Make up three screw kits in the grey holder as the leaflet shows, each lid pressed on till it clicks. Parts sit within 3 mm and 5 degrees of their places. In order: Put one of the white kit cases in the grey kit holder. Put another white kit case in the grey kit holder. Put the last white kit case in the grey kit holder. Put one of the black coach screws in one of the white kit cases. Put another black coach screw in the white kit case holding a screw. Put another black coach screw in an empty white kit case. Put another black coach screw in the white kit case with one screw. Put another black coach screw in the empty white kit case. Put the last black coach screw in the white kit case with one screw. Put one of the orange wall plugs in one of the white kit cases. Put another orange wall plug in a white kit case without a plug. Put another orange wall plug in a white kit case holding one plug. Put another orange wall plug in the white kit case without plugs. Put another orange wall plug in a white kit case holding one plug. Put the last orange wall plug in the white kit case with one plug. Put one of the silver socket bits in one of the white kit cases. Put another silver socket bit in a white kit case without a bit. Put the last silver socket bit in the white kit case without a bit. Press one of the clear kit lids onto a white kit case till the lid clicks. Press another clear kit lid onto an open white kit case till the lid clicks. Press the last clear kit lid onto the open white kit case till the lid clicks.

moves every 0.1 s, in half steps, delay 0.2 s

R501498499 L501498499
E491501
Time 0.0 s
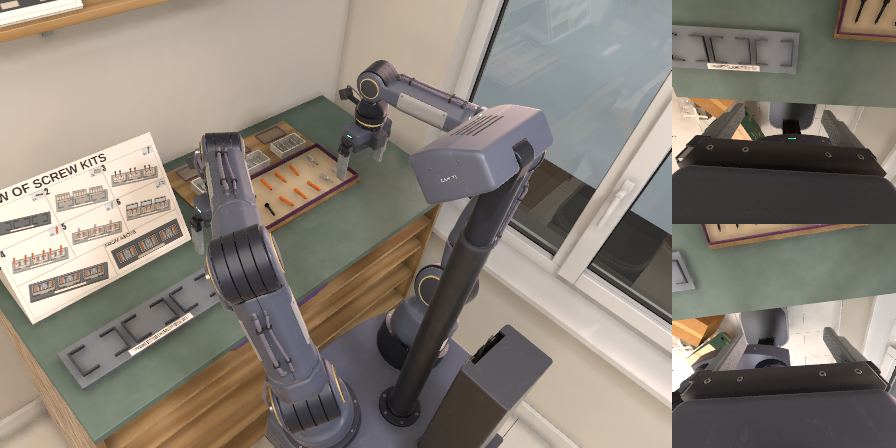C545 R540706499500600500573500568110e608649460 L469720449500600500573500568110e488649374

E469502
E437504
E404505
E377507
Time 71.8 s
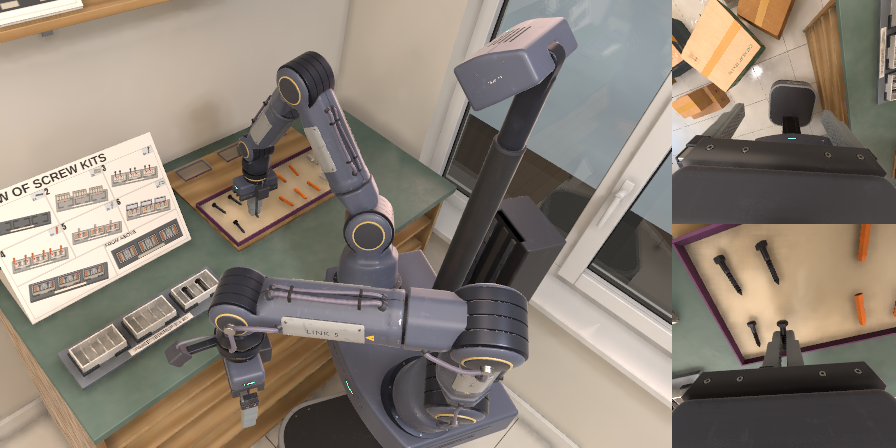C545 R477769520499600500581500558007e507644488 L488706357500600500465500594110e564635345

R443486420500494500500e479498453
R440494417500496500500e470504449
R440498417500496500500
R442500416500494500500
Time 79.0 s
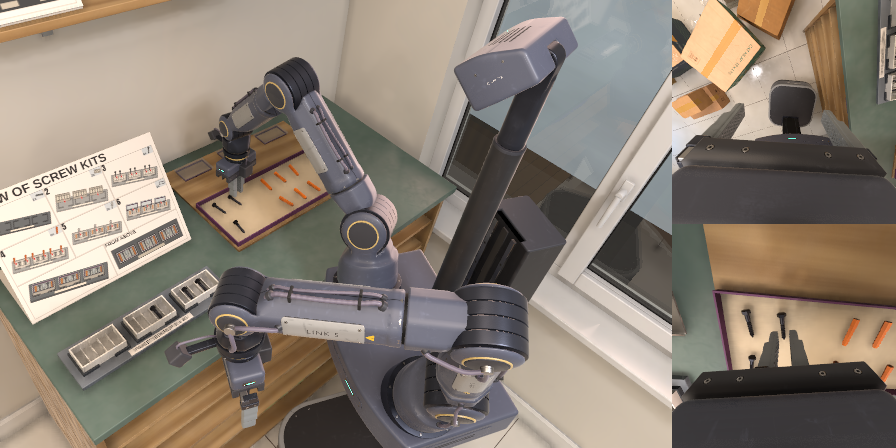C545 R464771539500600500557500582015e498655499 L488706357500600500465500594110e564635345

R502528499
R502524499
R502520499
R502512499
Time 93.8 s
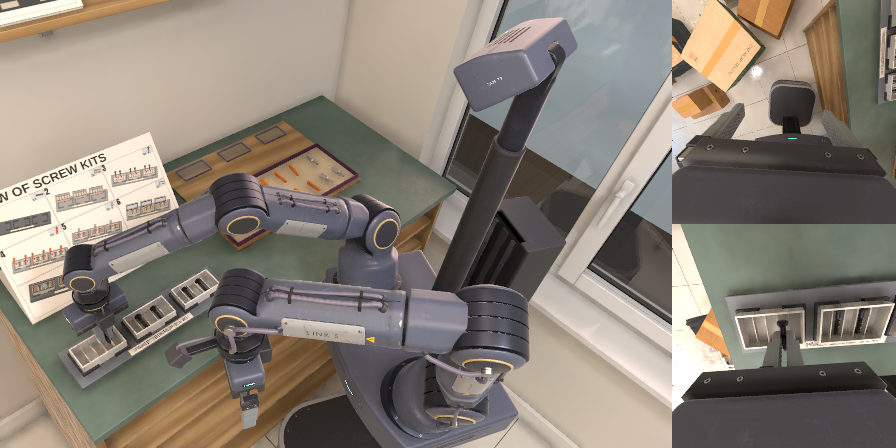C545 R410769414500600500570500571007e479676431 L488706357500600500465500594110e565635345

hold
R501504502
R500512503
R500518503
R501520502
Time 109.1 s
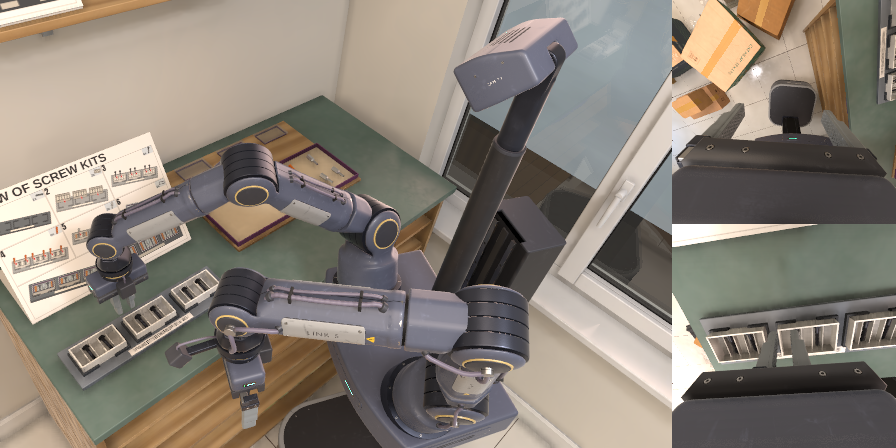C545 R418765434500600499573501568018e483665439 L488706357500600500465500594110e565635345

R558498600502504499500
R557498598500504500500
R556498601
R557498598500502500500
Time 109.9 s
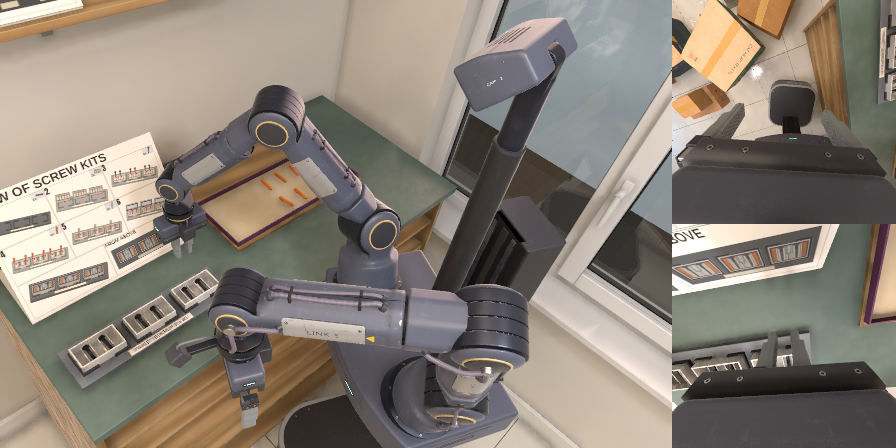C545 R441765477500600500576500565018e492649463 L488706357500600500465500594110e564635345

R557498598
R555498596500502500500
R555498596500502500500
R558498597502504499500
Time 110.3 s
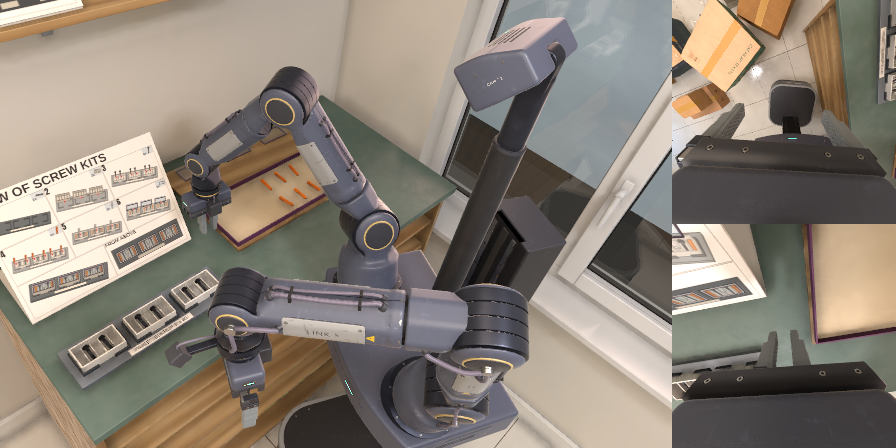C545 R453765499500600500577500564018e497646475 L488706357500600500465500594110e564635345

R559498598502504499500
R558498600
R557498598500502500500
R557498598500504500500
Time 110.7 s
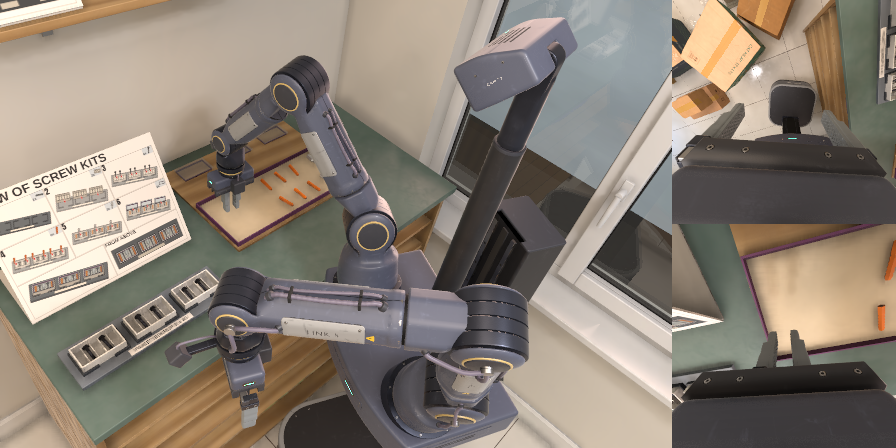C545 R465765520500600500579500562018e502646486 L488706357500600500465500594110e564635345

R558498600
R555498596500502500500
R557498598501504502500
R558500597
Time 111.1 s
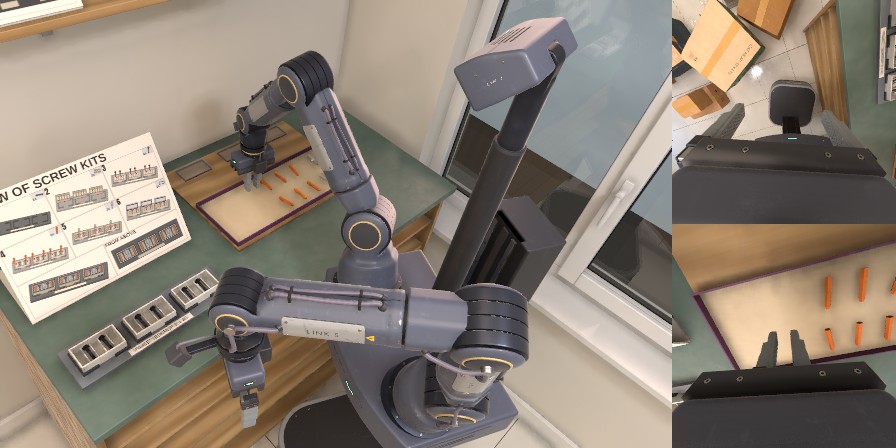C545 R478765544500600499580500560018e504649498 L488706357500600500465500594110e564635345

R558500597502502499500
R555500596502504499500
R555504596
R556510594
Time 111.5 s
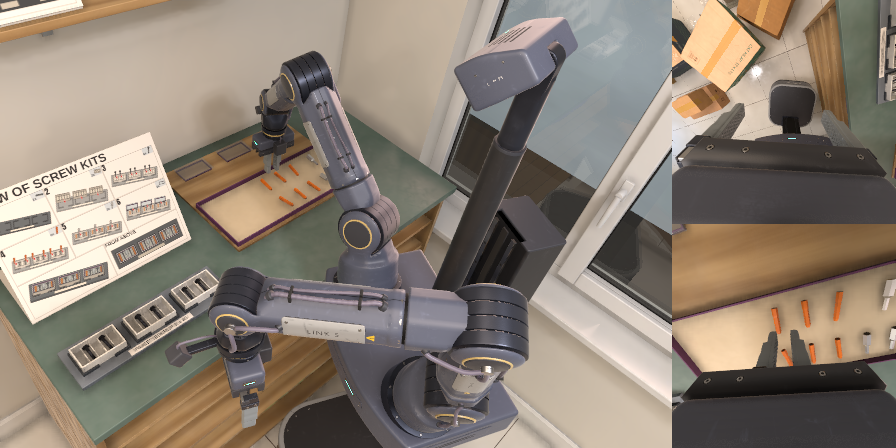C545 R488765563500600500581500559018e505654506 L488706357500600500465500594110e564635345

R547518580500502500500
R534522557
R520524532501502502500
R509514511
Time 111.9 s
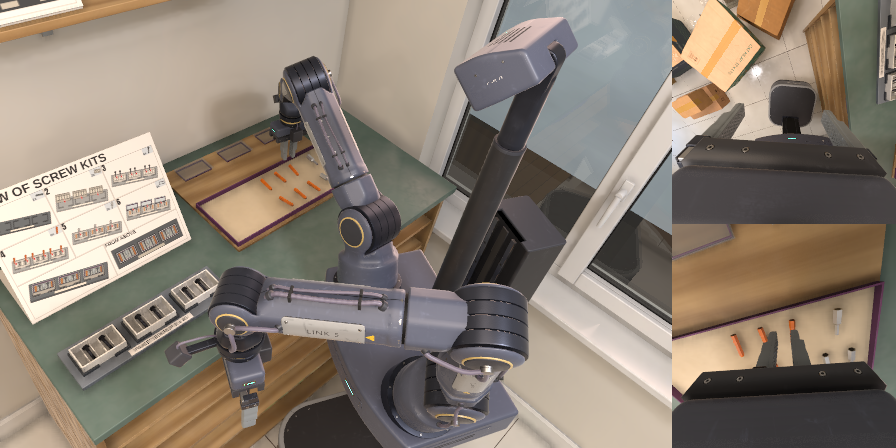C545 R499769583501600499582500557018e506665520 L488706357500600500465500594110e564635345

R504502502
hold
hold
hold
hold
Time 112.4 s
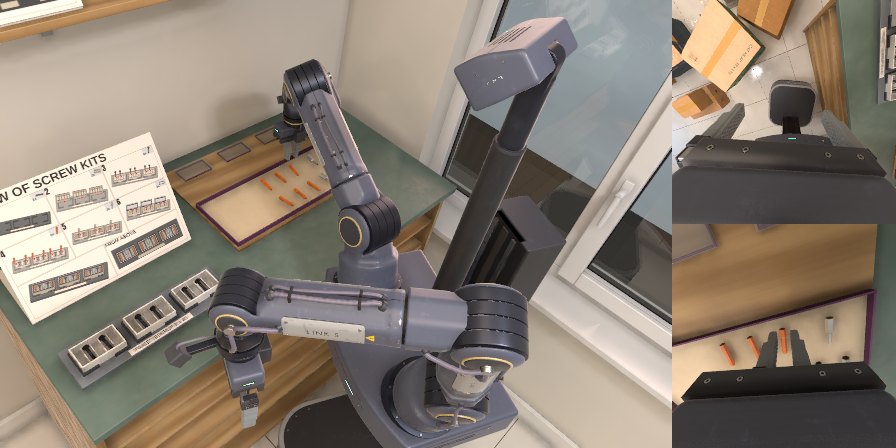C545 R500771585500600500582500557018e506667521 L488706357500600500465500594110e564635345

hold
R502498496
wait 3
R500510500
R499520498500498500500
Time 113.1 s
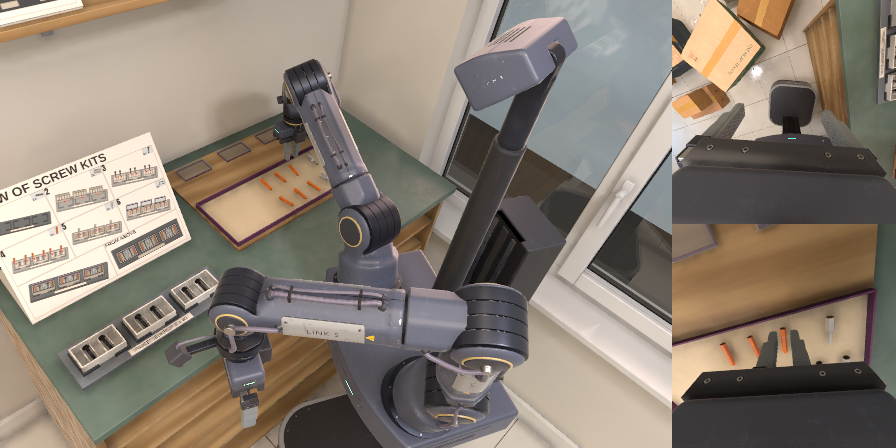C545 R500771584500600500582500557018e506667521 L488706357500600500465500594110e564635345

R500526497
R502526499
R502526499
R502520499
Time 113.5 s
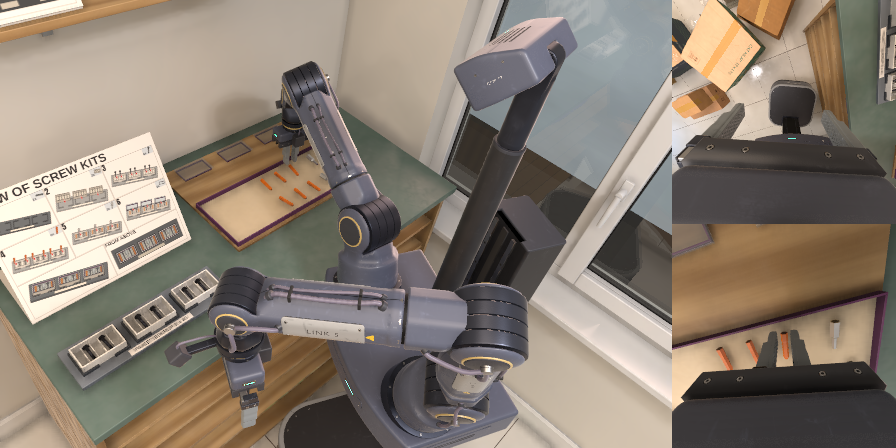C545 R499777584500600500582500557018e505670523 L488706357500600500465500594110e564635345

R502510499
hold
hold
R502498499500500500497
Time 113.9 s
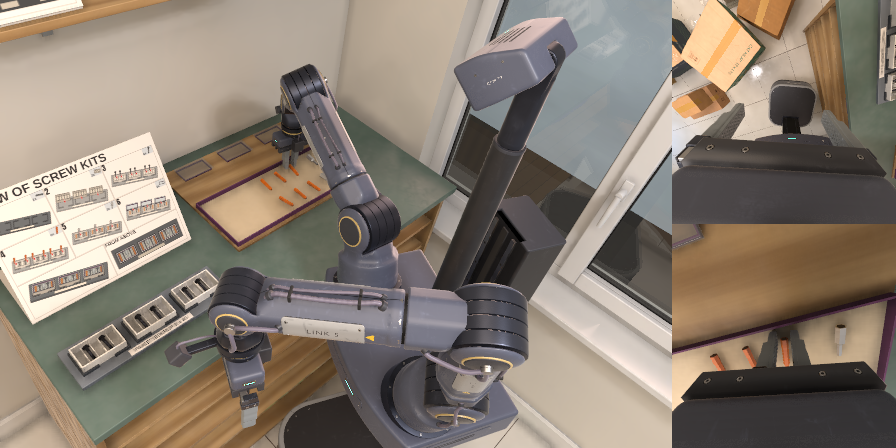C545 R499780584500600500582500557018e504672524 L488706357500600500465500594110e564635345

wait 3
R504498499500500500497
hold
R502498499500500500497
R502498499
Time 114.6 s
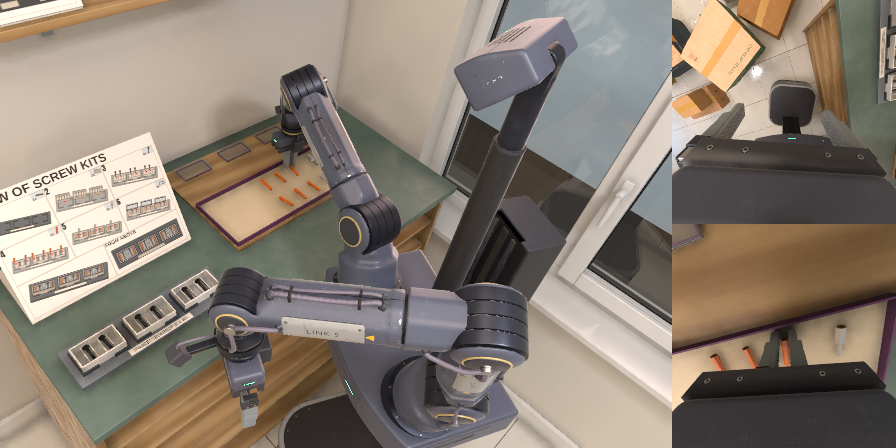C545 R499780584500600500582500557013e504672524 L488706357500600500465500594110e564635345

R502498499500500500497
hold
hold
R502484499
R503466498
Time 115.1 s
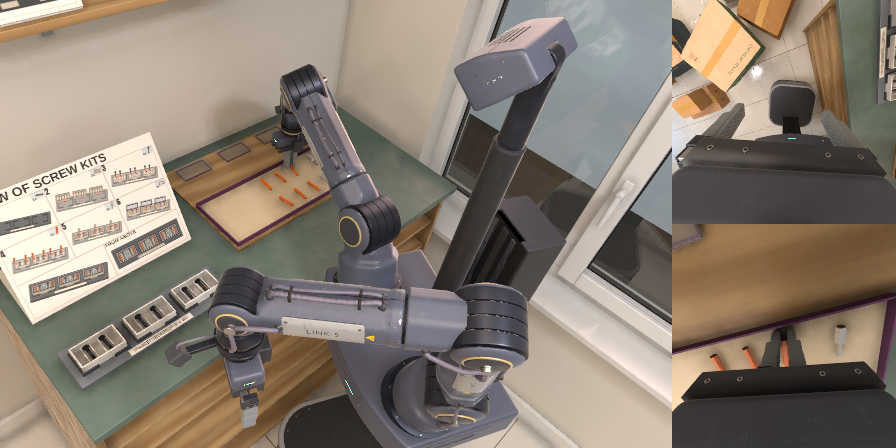C545 R499780584501600500582500557010e504672524 L488706357500600500465500594110e564635345

R504444489501500502500
R506434475504498502500e509448463
R505442448505498503500
R505456422508498507500
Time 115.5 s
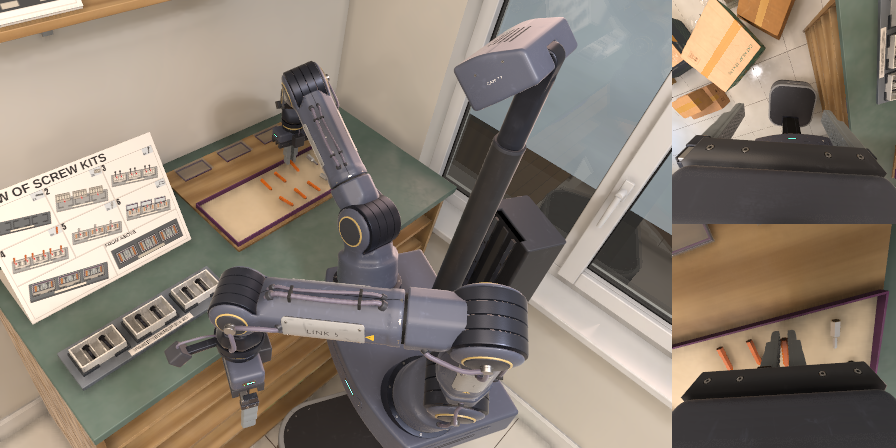C545 R500771583500600501582500557010e506664518 L488706357500600500465500594110e564635345

R507474408509496508500
R509486401511496507500
R505494399509496505500
R501494400509496508500
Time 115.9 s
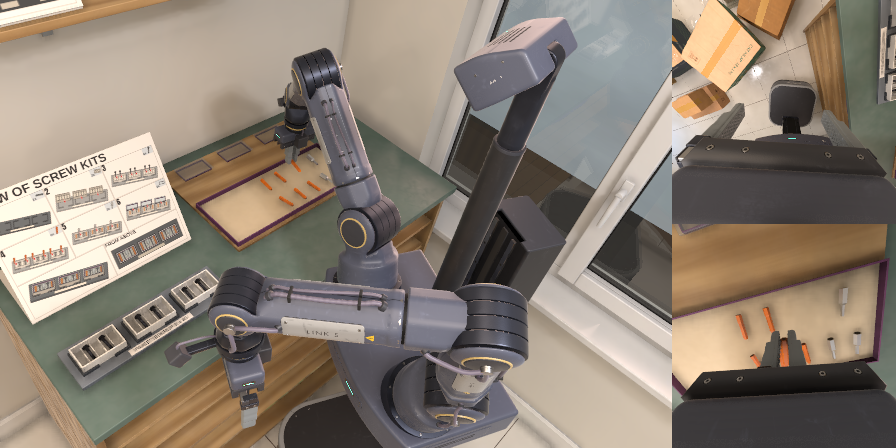C545 R500764569496600506581500559010e511652508 L488706357500600500465500594110e564635345

R496494401509496508500
R493494401509496508500
R488494407509496508500
R486494414509496505500
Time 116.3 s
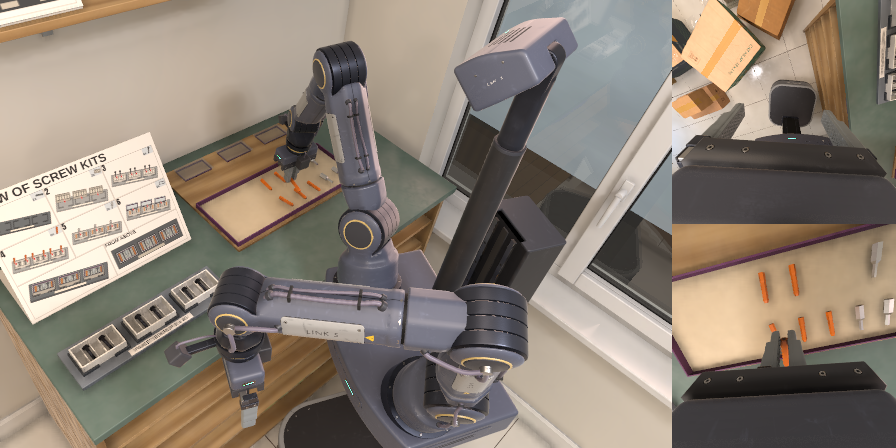C545 R500763547490599514579500561010e522641497 L488706357500600500465500594110e564635345

R485496426508496507500
R484496441505498506500
R485496451504498505500
R486496453505498503500e515494496
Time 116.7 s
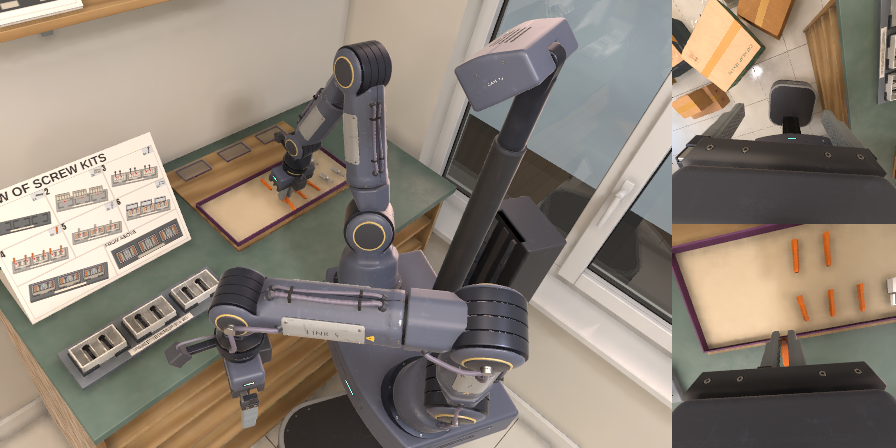C545 R497762527483596520577500564010e533635491 L488706357500600500465500594110e564635345

R485496451505498503500
R479496448505498506500
R478496449505500506500
R475494446506498508500
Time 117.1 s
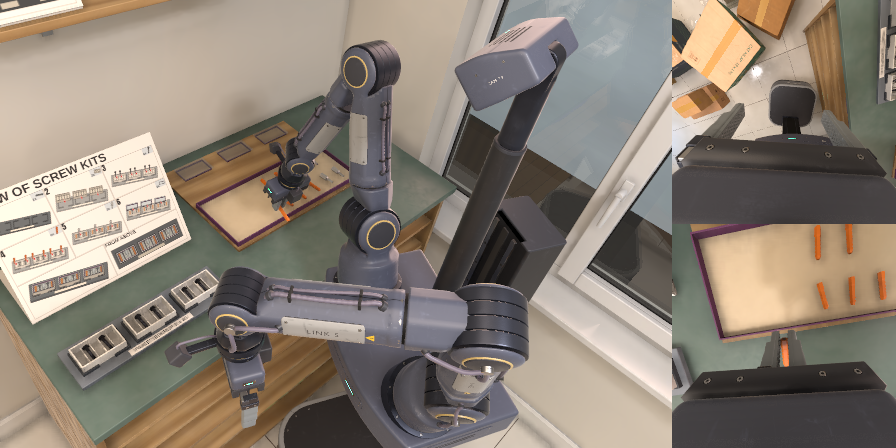C545 R493761517481595523576499565010e535634490 L488706357500600500465500594110e564635345

R465494433509496508500
R453494420510496510500e446496448
R446494418509498508500e435496427
R440494417510498510500e439500419
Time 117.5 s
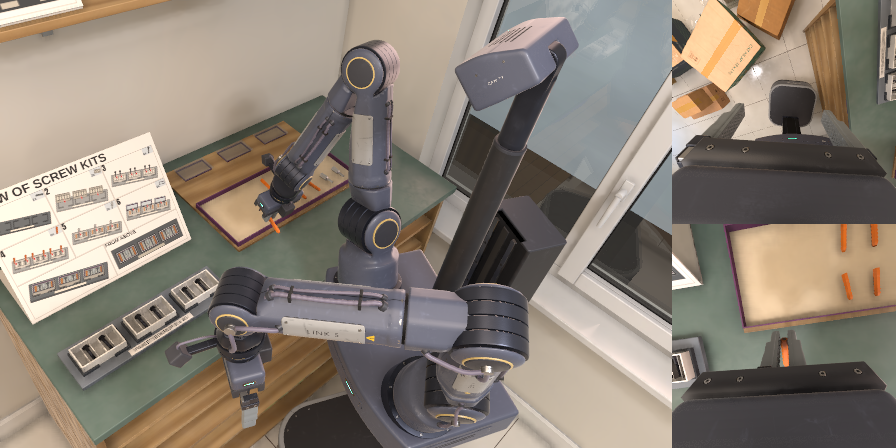C545 R487761505475593528574500567010e533634489 L488706357500600500465500594110e564635345

R438494424509498511500e445506421
R434494425507496509500
R430494428507496509500
R428498427507496509500
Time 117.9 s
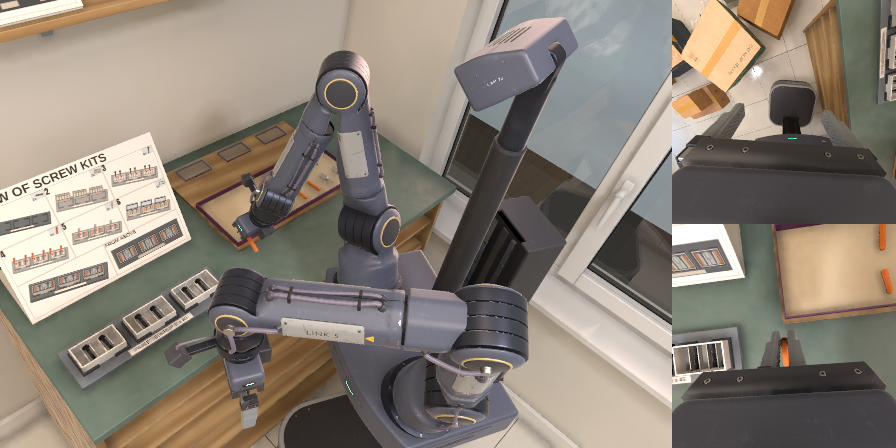C545 R474760488469589534573500568010e520634471 L488706357500600500465500594110e564635345

R431504432507496509500e462524410
R441510444508496507500e466528415
R459516461505496506500e471528437
R480518480e478522462
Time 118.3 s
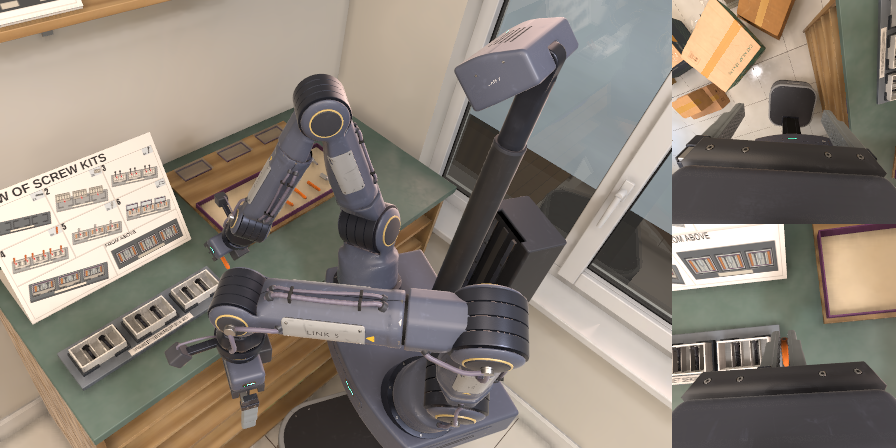C545 R457760470461584539571500570010e509640449 L488706357500600500465500594110e564635345

R493512495e487514480
R500504500e495506494
hold
hold
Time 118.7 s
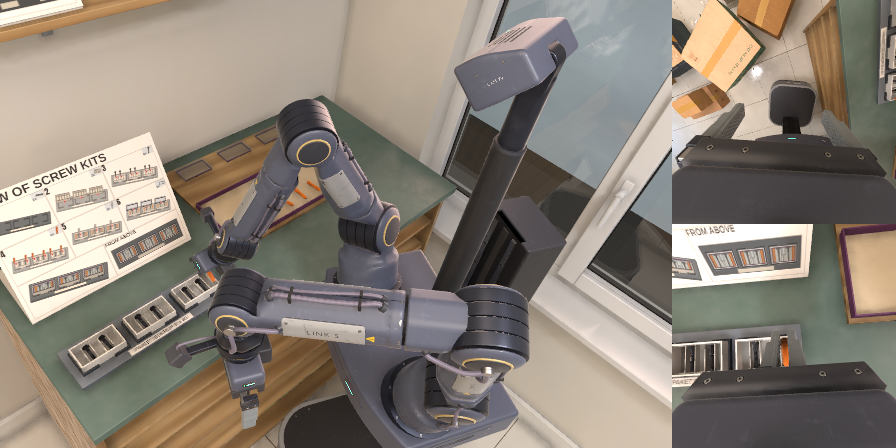C545 R453763466459582540570500571010e506643443 L488706357500600500465500594110e564635345

R500504500
R500510500
R503514500
R503516500
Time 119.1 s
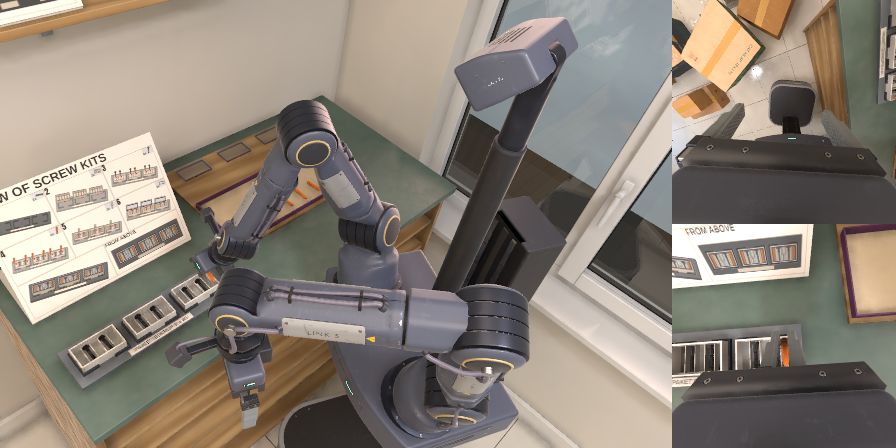C545 R453764466459582540570500571010e506643443 L488706357500600500465500594110e564635345

R504518499
R504518499
R506516498
R505514496503500500507
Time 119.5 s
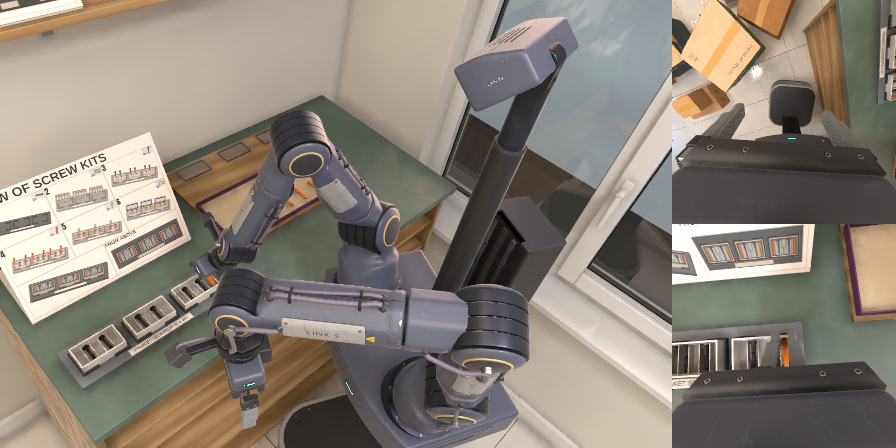C545 R453768466459582540570500571010e503646439 L488706357500600500465500594110e564635345

hold
R502500499500500500500
R503498500
hold
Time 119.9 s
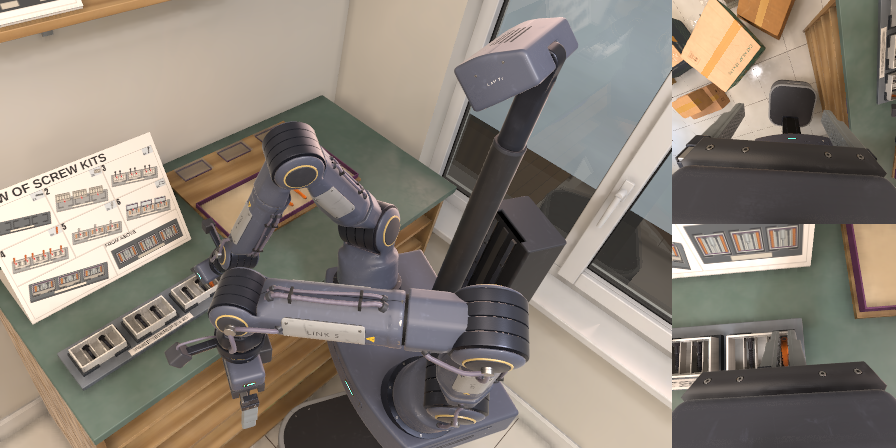C545 R453771465459582541570499571013e502648435 L488706357500600500465500594110e564635345

hold
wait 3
R502500503
hold
hold
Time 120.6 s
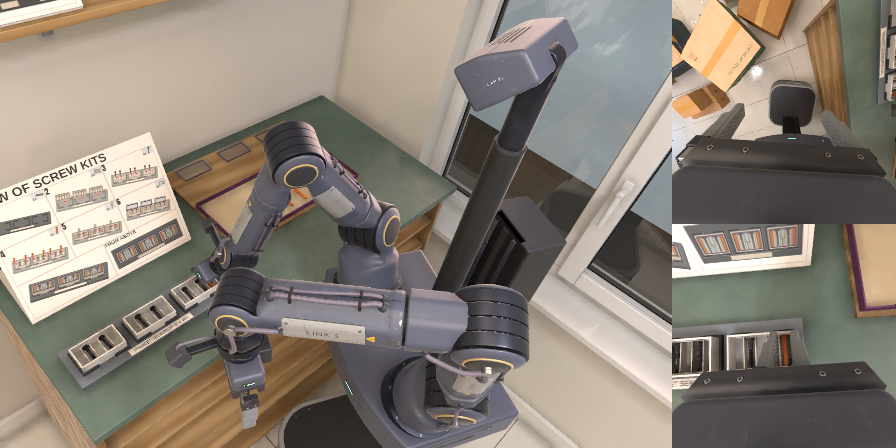C545 R454770465459582541570500571017e502648435 L488706357500600500465500594110e564635345

hold
R503486500
R505472506499500498500
R516470523493498495500
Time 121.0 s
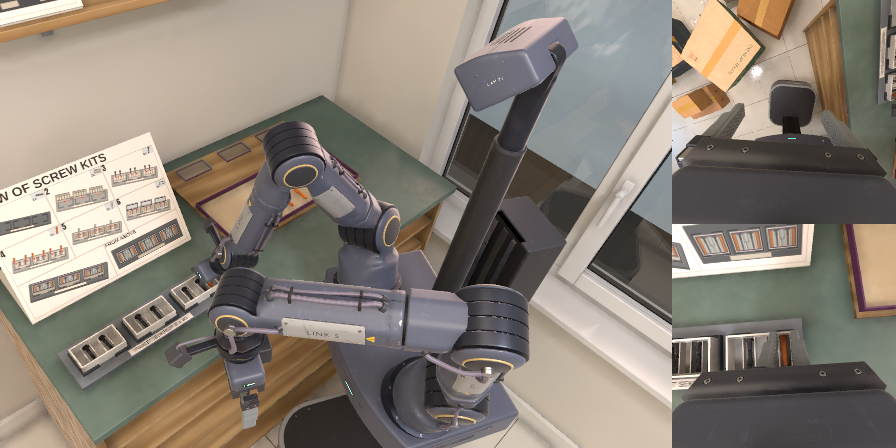C545 R454770466459582541570499571017e502648435 L488706357500600500465500594110e564635345

R529474543491498492500
R541484562487498487500
R547494570485498484500
R549500576484498482500
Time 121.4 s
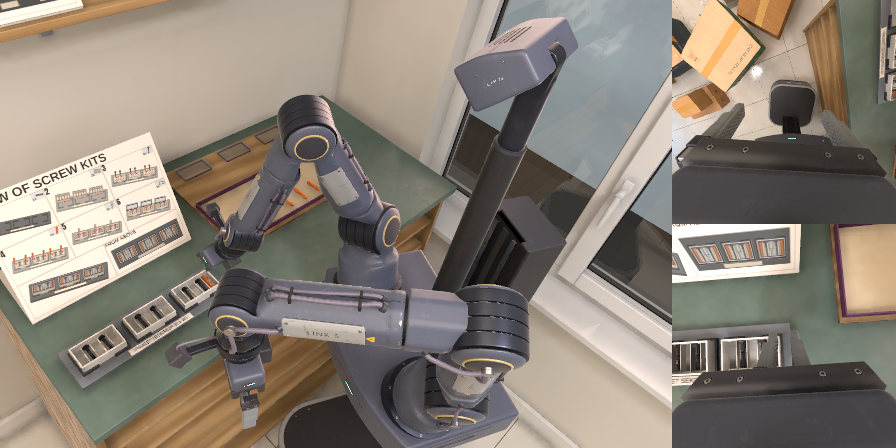C545 R459764474464587535569500572017e507640451 L488706357500600500465500594110e564635345

R551502577484498482500
R551502574485498484500
R552500579486498486500
R551500577487496487500
